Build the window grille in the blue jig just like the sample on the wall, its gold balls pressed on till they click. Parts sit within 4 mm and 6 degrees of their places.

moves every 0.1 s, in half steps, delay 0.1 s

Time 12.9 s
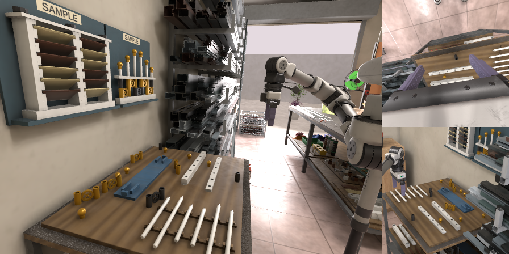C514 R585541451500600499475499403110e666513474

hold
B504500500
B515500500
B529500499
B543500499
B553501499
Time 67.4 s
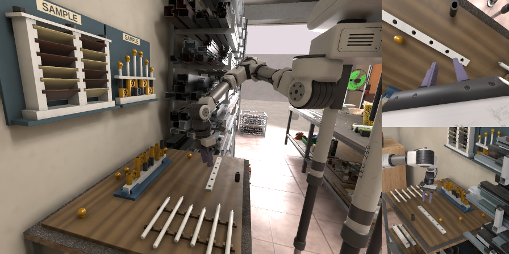C514 R525588442522597505541495409037e568483490

R613522507505538491500e564496513
R607522506505536491500e575512517
R586518505505528493500e571530515
R559512504503520495500e554526510
R531506501502510496500
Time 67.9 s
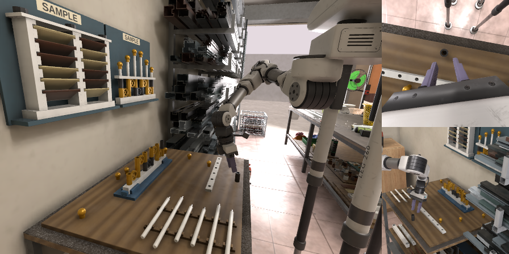C514 R551593445530595502511499401037e587486495

R510502500
R500500500500500500500
hold
R500502500
R503512500
R507524502
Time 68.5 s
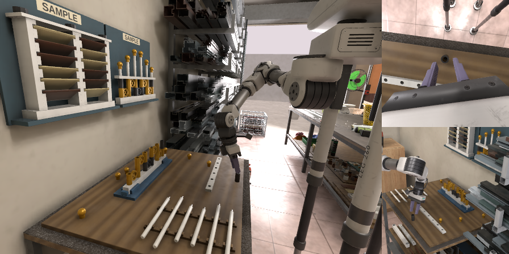C514 R554594445531595502508499400037e590488496

R511534501
R511536501
R511532501
R508526501500500500462
R506514501
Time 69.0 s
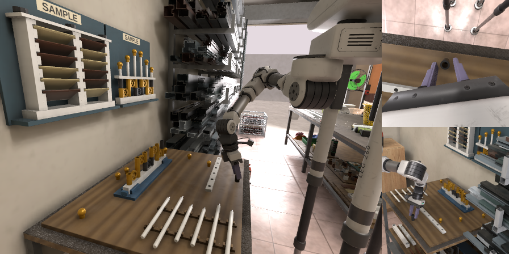C514 R556601445531595501508499400037e590494497

hold
R500500500
hold
hold
R499498498
R493482498500502500500
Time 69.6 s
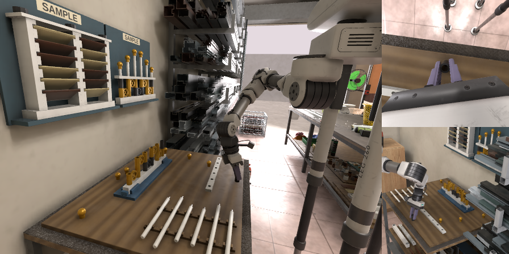C514 R557604445531595501507499400019e590495497

R483468495500508500500
R453468486500522500500e478490498
R423476477500536500500e455506498
R401480472500546500500e439520495
R392482468500550500500e439526495
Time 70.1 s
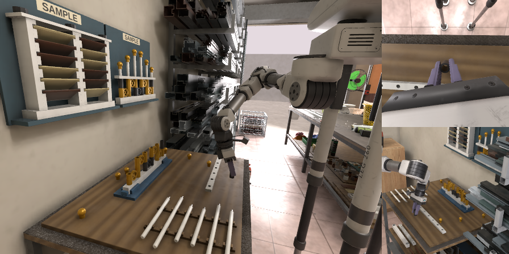C514 R547598442531595497492499400019e586493496

R390480468500552500500e436524490
R388480469500552500500e436520487
R388482469501552502500e436514485
R388482469500552503500e439516482
R387482468500550503500e441512481
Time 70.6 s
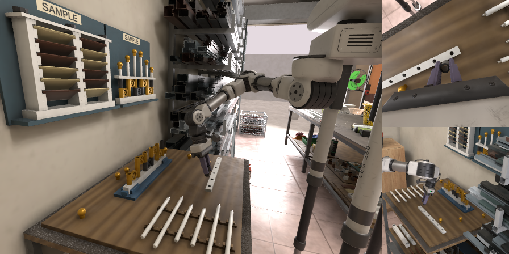C514 R519592433528595483448500415019e568499493

R388480469500550500500e436508475
R387480471500552500500e436506472
R387482471500552500500e441506471
R387480471500552503500e441504468
R387480471500552503500e440502464
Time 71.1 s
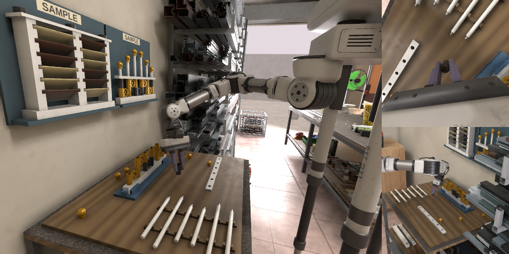C514 R489587425518594472415501448019e552501486

R387482471501552502500e439502459
R385482472501550502500e438504455
R386480473501550502500e440496451
R393482476501548502500e444496450
R415486481501540502500e456500458
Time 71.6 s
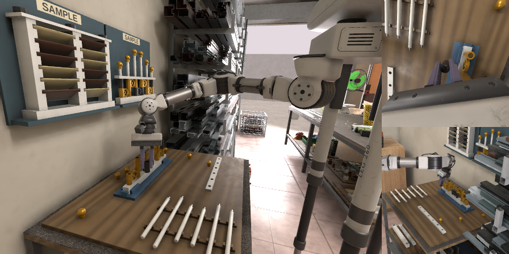C514 R459582416504594467400502492019e535502474

R440490486501528502500e469496468
R469496494
R489498499498504501500
R500500503
R501500502500500500500
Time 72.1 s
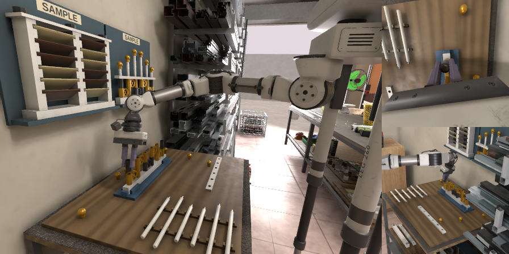C514 R446580413497595468401502514019e528502466

R501502502
R501510502
R501518502
R502518499
R502514499500500500515
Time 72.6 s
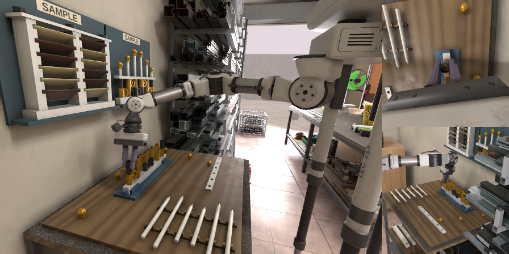C514 R446582413497594467401502514019e528503467

hold
R500502500
hold
hold
hold
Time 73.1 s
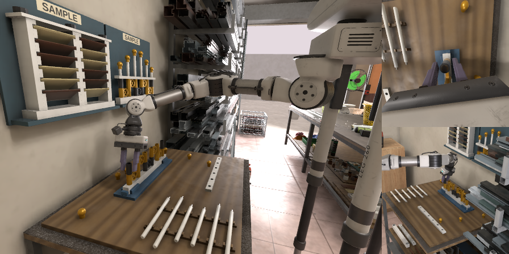C514 R446584413497594467401502514034e528504467

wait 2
R500476500
R501452502
R507436505e513460510
R519438511498500501500
R540462524494502502500
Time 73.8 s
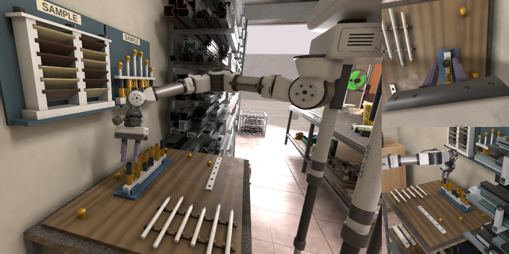C514 R447574414497594467401501514034e529499468

R563494540490504500507
R579518550488504502500e578510565
R587528554488502502500e591512565
R592530554488502502500e597514560
R592530554488504502500
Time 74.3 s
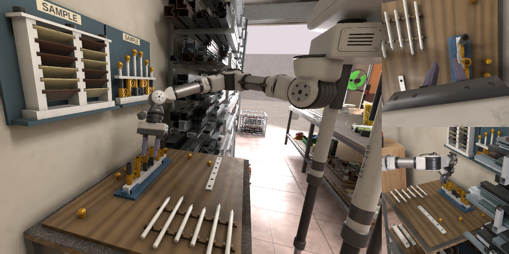C514 R465574426494591460401500517037e547498483

R591530555488504502500
R591530555487504503500
R591532555487504503500e608526532
R591532555488504502500
R591530555488502502500
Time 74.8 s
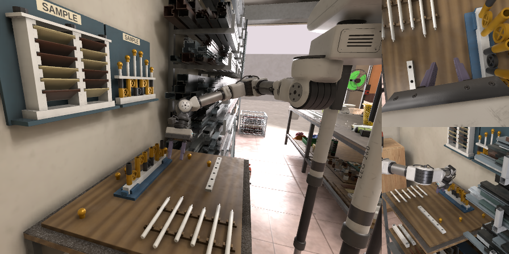C514 R489582441489586450402499521041e575504495

R591530555488502502500
R591530555488504502500
R591530555487504500500
R589530557488504502500e595524488
R591530555488504502500
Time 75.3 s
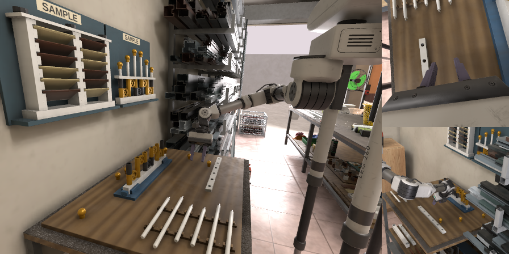C514 R512590456485580441403500524041e604513497

R591530555488504502500
R587528554488502502500
R568522543491502502500
R547516529494502499500
R524508514
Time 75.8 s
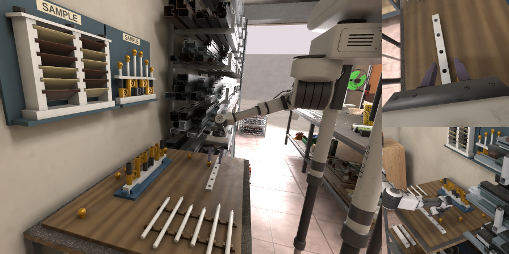C514 R532596470481573435404499527041e625520491

hold
hold
hold
R497510493
R495520484
R491528476e493512501
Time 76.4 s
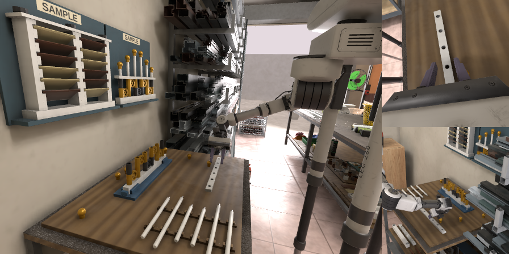C514 R534598470482573435404500527041e627521491

R493528475e488512502
R494526477e493510501
R496520483
R497510490
R497504497
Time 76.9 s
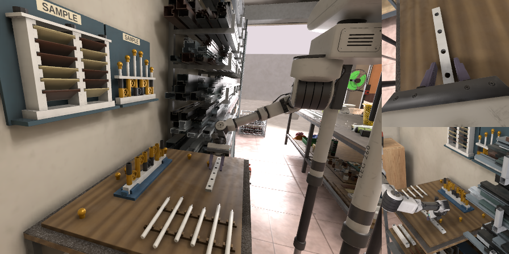C514 R532604464482573435404500527041e625524491

hold
R500500500498500501460
R500500500498500501460
R501500502500500500460
hold
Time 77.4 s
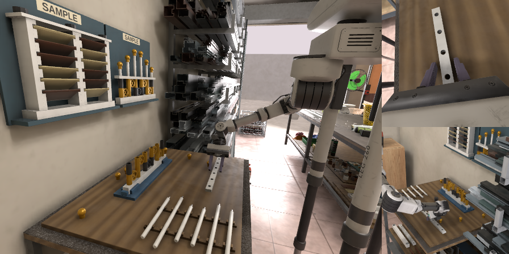C514 R532605464481573434404500527041e625525491

R500500500
hold
hold
R500500500500500500471
hold
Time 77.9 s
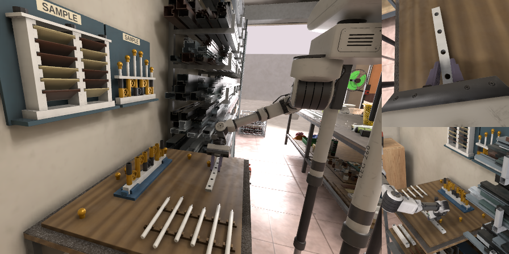C514 R532605464482573434404500527024e625525491

hold
R500496500
R496478498
R491456495
R469440484
R445434473e465468518
R423438465e441474522
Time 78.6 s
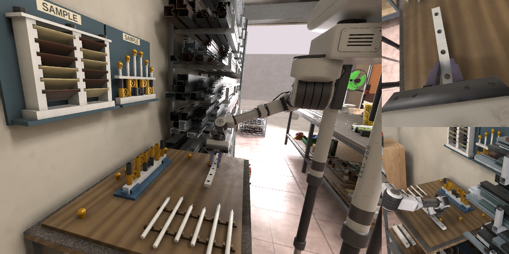C514 R530597463482573435404500527024e624521492

R413446462e429482521
R407454467e420488518
R402460474e414490515
R397464483e408494510
R394470490e404492505
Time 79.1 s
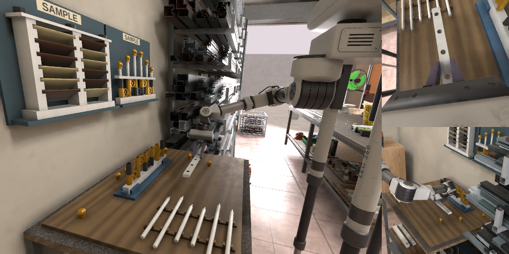C514 R507583453482573434404501527024e605516497

R394472496
R392474497
R392474497
R393476498e400494481
R395476500e400490475
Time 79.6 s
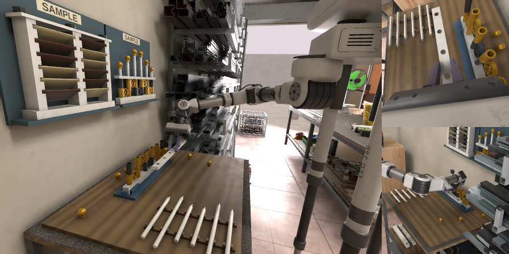C514 R479576451483573434404501527024e578515495

R399476499e407490470
R421482497
R446488500
R473494501
hold
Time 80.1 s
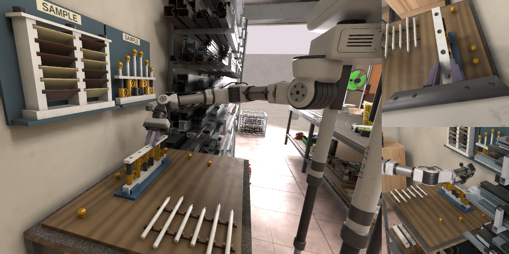C514 R457571450483573434404502527024e556514488

hold
hold
hold
R500508500
R500516500
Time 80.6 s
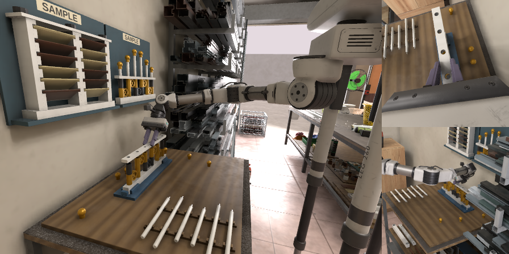C514 R455571450482573434404501527024e555514487

R500518500
R501514502500500500515
hold
R500502500
hold
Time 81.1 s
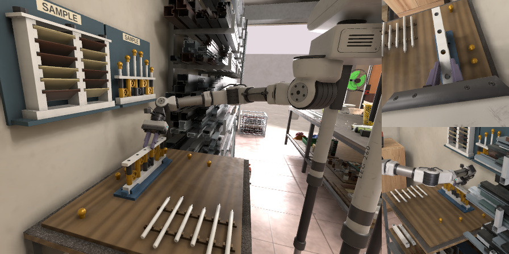C514 R456574450482573434404501527031e555516487

hold
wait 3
R502478499
R505456496
R514456486
R526472472500500500489e526478513
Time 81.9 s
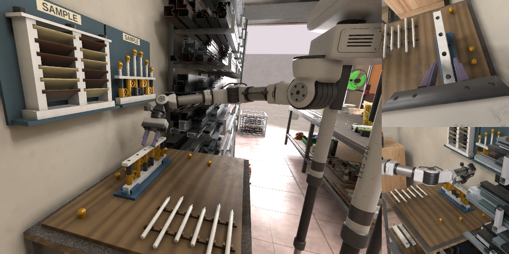C514 R456570450483573434404501527039e556514488

R542502451498500501500e539492517
R557530436e552504520
R565548427497500500500e547516516
R566546426497500500500e544516513
R569546424497500500500e543512512
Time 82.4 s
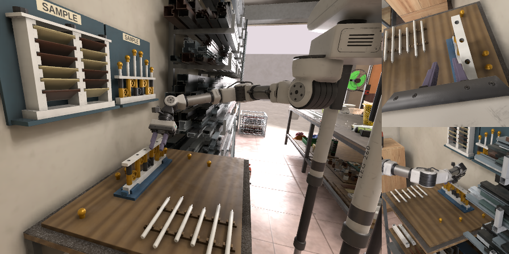C514 R466571439482573434404501527035e566513492

R569548424497500500500
R568546425
R568548425498498501500
R569548426e521510504
R568546425497500500500e511506501
